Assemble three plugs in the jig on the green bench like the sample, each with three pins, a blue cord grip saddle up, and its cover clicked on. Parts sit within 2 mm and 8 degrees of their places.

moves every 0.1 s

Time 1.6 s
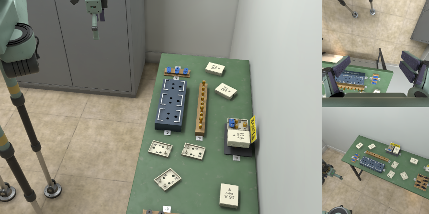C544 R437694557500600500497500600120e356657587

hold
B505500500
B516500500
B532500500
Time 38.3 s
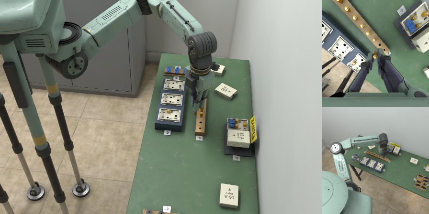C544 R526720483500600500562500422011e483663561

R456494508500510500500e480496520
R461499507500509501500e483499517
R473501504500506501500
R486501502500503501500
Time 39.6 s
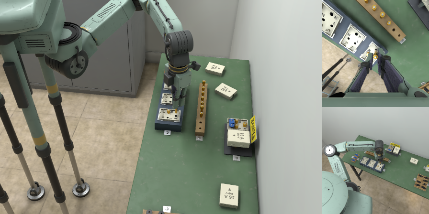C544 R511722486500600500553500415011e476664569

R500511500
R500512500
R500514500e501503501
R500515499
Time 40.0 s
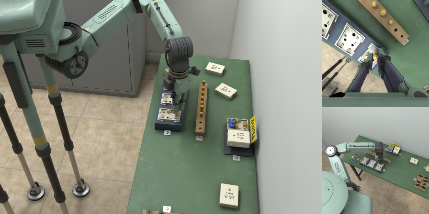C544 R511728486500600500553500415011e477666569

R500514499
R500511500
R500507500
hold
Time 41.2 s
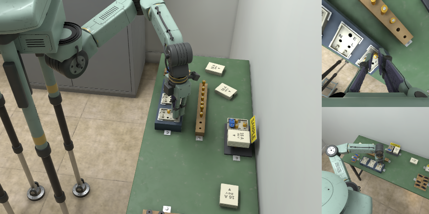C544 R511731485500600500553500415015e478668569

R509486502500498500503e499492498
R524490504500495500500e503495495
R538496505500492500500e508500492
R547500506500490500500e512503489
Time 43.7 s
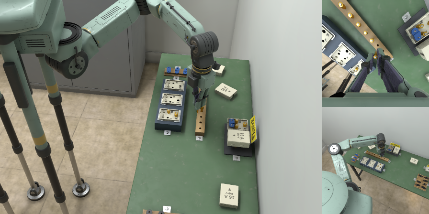C544 R528723487500600500564500423009e481665564

R445487491500509500500e485492512
R444497490500509500500e487495510
R452500491500508501500e491496506
R469501494500505501500
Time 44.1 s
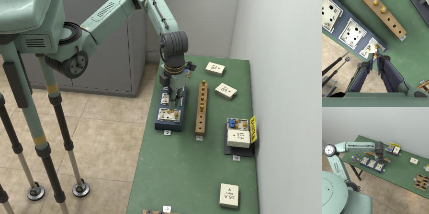C544 R506721484501600500554500416009e476662569

R484502497500502501500
R494502499
hold
R500501500
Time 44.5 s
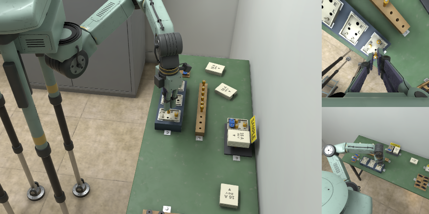C544 R503722483500600500553500415009e475662569

hold
hold
hold
R500506500
R500511500
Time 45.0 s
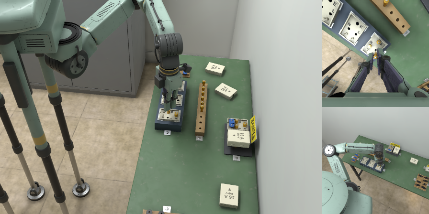C544 R503723483500600500553500415009e475663569

R500511500
R500510500
R500510500
R501512500e501502500
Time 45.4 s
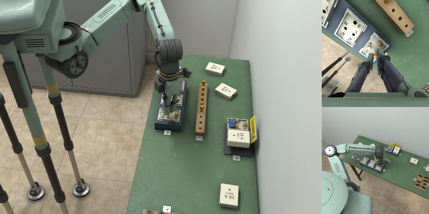C544 R504727483500600500553500415009e476665570

R500512500
R500510500
R500507500
R500505500
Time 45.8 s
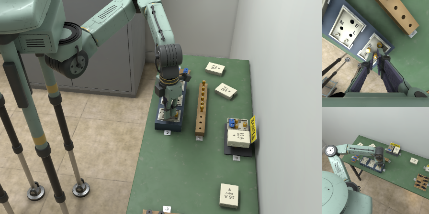C544 R504732483500600500553500415009e477666570

hold
R500501500
hold
hold
R500500500500501500504
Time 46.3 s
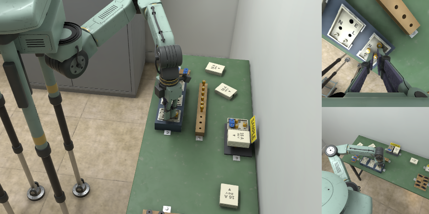C544 R504733483500600500553500415009e477667570

hold
R500500500500500500500
hold
R500498500
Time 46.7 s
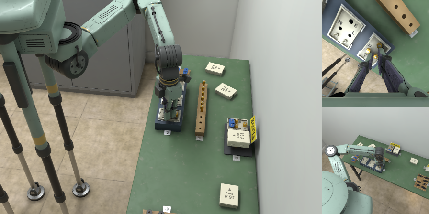C544 R504733483500600500553500415013e477667570

R500492500
R502487501500499500506
R512489505500498500500
R525493510500496500500e499498500
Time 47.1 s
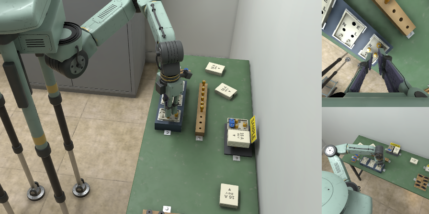C544 R506729484500600500554500416018e476666570

R542497517500493500500e501500499
R553499522500492500500e504503497
R552500521500492500500e507505495
R546502518500493500500e508505494
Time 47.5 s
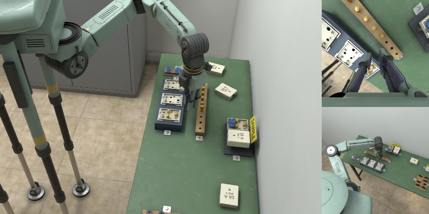C544 R526728492499600500563500422019e478667569

R532508512500495499500
R518515508501497499500
R508514503
R502510500500500499489
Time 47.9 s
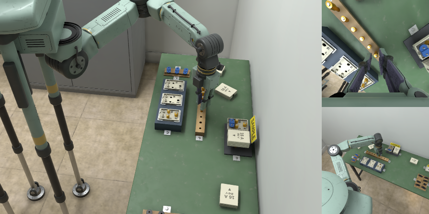C544 R535732496499600500567501426019e480670567

R500505499
hold
hold
hold
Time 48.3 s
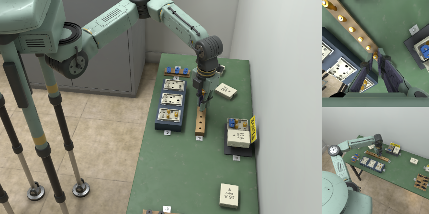C544 R535734496500600500567500425011e481671568

hold
hold
hold
R500493500
R499485500
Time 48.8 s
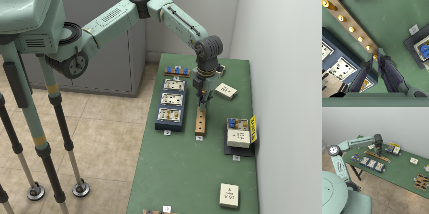C544 R535733496500600500567500425011e480670568

R496473502e495484499
R491466505500502500500
R476472512500506500500
R462485518500509501500e471495524
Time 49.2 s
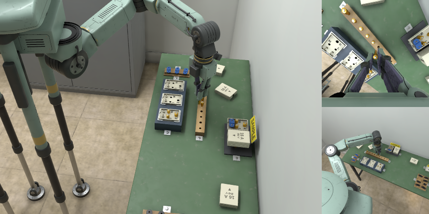C544 R530721498501600500564499423011e475665570

R458494520500510501500e467498526
R462499518500509501500e470501522
R474501512500506501500
R487502506
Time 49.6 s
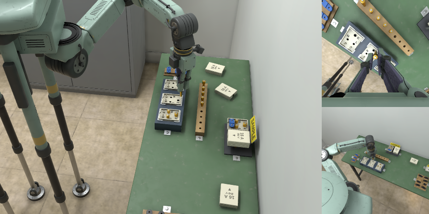C544 R515719506501600500554499416011e463665580

R495502502500501501500
R499502501
R500502500
hold
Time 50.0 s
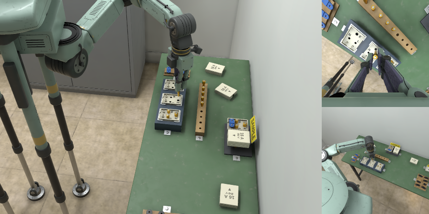C544 R514720506500600500553500415011e462665581

hold
hold
R500505500
R500510500
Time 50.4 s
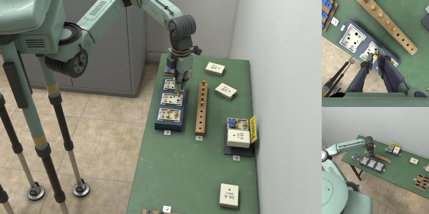C544 R514721506500600500553500415011e463666581

R500511500
R500510500
R500512500
R500515500e501504501
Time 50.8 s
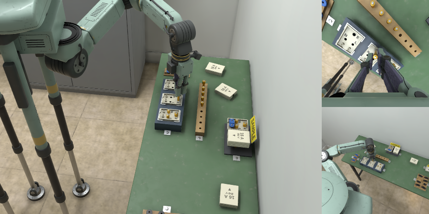C544 R514727506500600500553500415011e463669581

R500516500
R500514500
R500511500
R500507500
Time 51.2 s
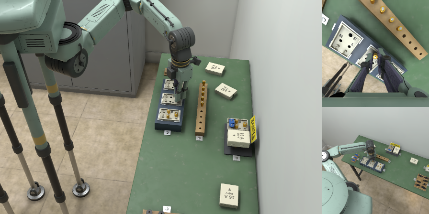C544 R514732506500600500553500415011e464671582

hold
hold
hold
R500500500500500500504
hold
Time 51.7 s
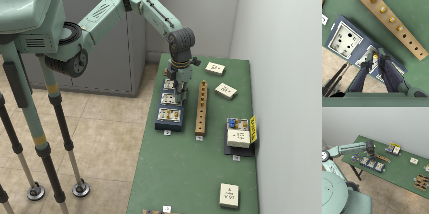C544 R514733506500600500553500415014e464671582

hold
hold
R500496500
R501489500
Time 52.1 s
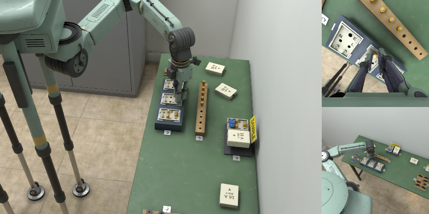C544 R514731506500600500553500415015e464671582

R509486499500498500503
R522490497500495500500e513491488
R536497495500492500500
R545500494500490500500
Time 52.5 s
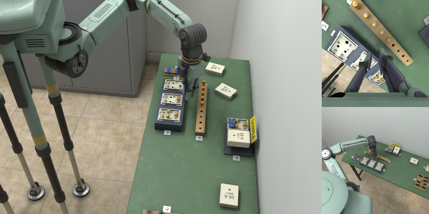C544 R525728505500600500560500420018e469669577

R543507494500491500500e526503480
R529517496500493499500
R515520498
R505515499500499499500
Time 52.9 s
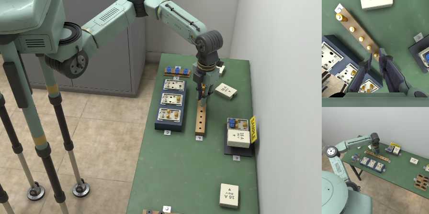C544 R536734503500600500567500425018e477672572

R501509499
hold
hold
hold
R500500500500500500489
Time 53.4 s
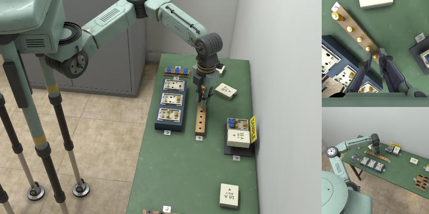C544 R536736503500600500567500425018e477673572

hold
hold
hold
hold
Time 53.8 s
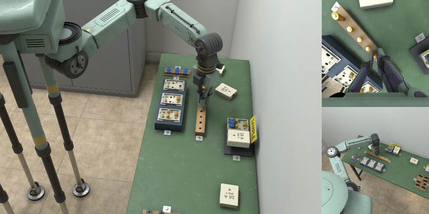C544 R536736503500600500567500425009e477673572

hold
hold
hold
R500492500
R499483501
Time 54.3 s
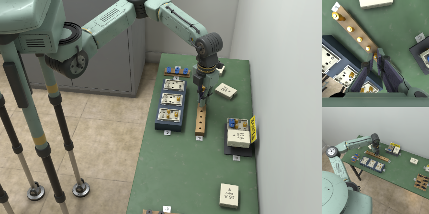C544 R536735503500600500567500425009e477673572

R492471503500501500500e492484502
R481465505500503500500e485480506
R463473509500507500500e474486516
R448487513500509500500e465495524
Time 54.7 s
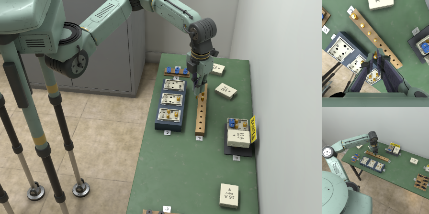C544 R528722505500600500563499422009e470666575

R446496513500509501500e464501525
R455500511500508501500e469503520
R470501507500505501500e479502512
R484502504500503501500e489501506
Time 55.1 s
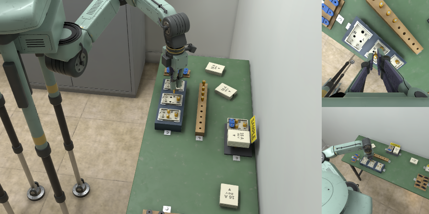C544 R509721510501600500554499416009e457666584

R494502501e497501502
R499502500
hold
R500501500
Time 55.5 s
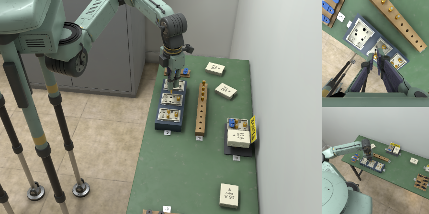C544 R507722510500600500553500415009e456667585

hold
hold
R500505500
R500510500
R500512500
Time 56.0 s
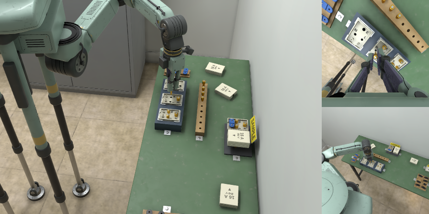C544 R507724510500600500553500415009e456668585

R500510500
R500510500
R500512500
R500512500
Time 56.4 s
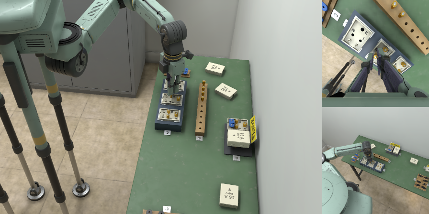C544 R507729510500600500553500415009e457671585

R500510500e500501500
R500508500
R500505500
hold
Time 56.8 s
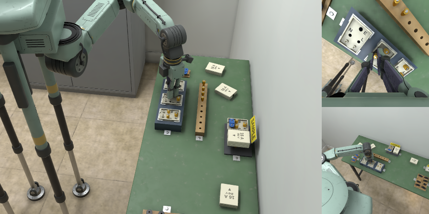C544 R507733510500600500553500415009e457672586

hold
hold
R500500500500500500505
hold
hold
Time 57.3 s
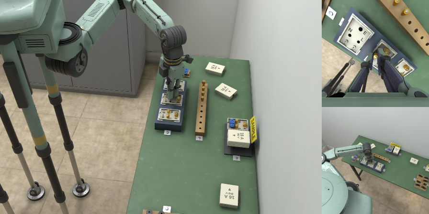C544 R507733510500600500553500415013e457672586

hold
R500496500
R500490500
R507485500500498500504
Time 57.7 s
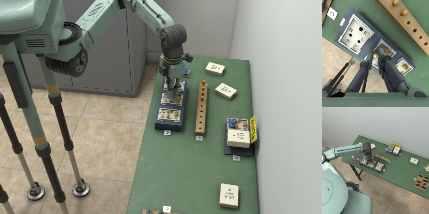C544 R507731510500600500553500415014e457671586

R519484500500496500500
R535489500500495500500e518492488
R549496500500493500500e527494482
R552502500500491500500
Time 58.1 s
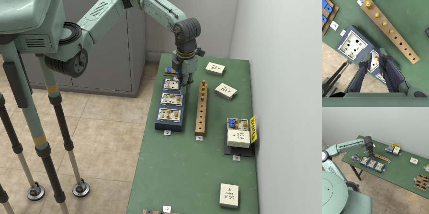C544 R521726510500600500559500419018e464668580

R548508500500492500500
R535515500501494499500
R520521500e512509493
R508520500500499499500e504508499
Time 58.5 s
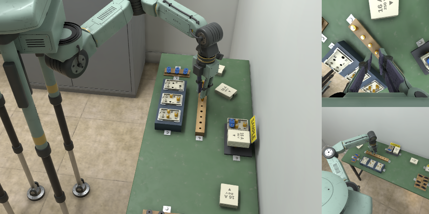C544 R537732510499600500566501425018e474672574

R503514500e501506501
R501507500500500499489
hold
hold
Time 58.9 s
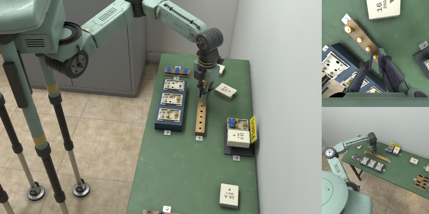C544 R537736510500600500567500425012e474674575

hold
hold
hold
hold
hold
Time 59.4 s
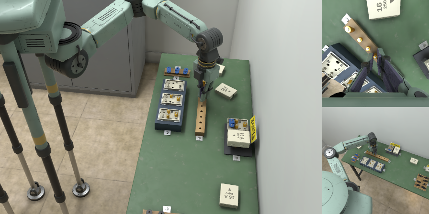C544 R537736510500600500567500425009e474674575

R500492500
R498483500
R490471498500501500500
R479465496500503500500e488480503
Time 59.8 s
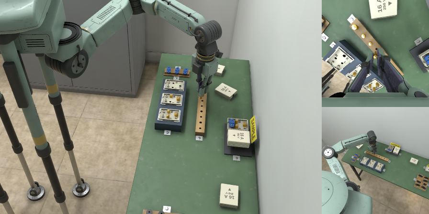C544 R534726509500600500566500425009e473671575

R461474492500506500500e481484509
R445487489500509501500e476491514
R444497490500509501500e477496514
R453500491500508501500e482498511
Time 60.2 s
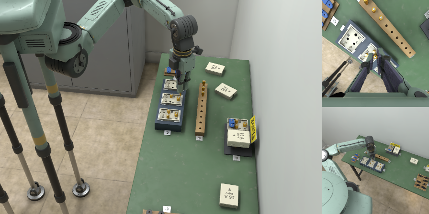C544 R513721506501600500556500417009e463665580

R468501493500505501500
R484501497500503501500
R494503499
hold
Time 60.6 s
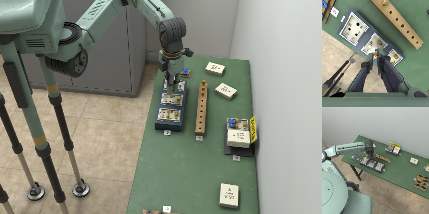C544 R506722504500600500553500415009e460666582

hold
R500501500
hold
hold
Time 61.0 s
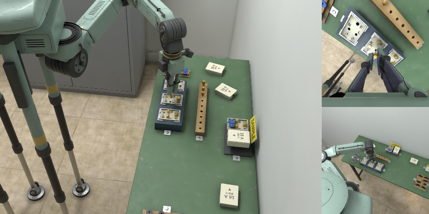C544 R506722504500600500553500415009e460666582

R500505500
R500510500
R500511500
R500510500
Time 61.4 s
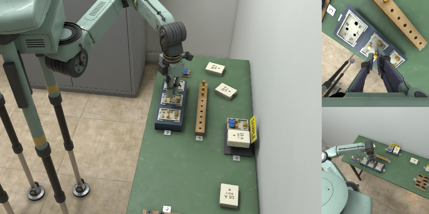C544 R507726504500600500553500415009e461668582

R500511499
R500512499e500503502
R501511500e500502501
R500510500e500502501
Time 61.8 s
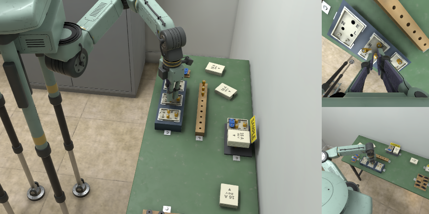C544 R507731504500600500553500415009e462669582

R500508500
R501505500
hold
hold
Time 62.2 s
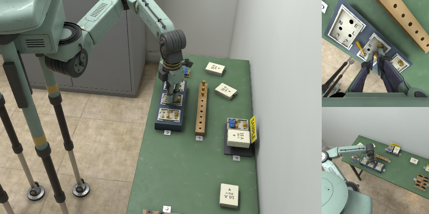C544 R507733504500600500553500415009e462670583

R500500500
hold
R500500500500500500504
hold
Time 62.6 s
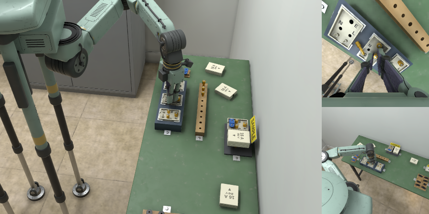C544 R507733504500600500553500415013e462670583

hold
hold
R500499500
R500493500
R502487501500499500505
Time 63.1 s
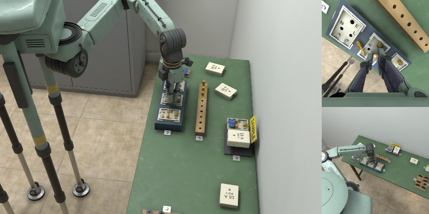C544 R507731504500600500553500415013e462670582

R512488505500498500500
R525493511500496500500
R541498518500494500500e508500495
R553500522500492500500e513500492
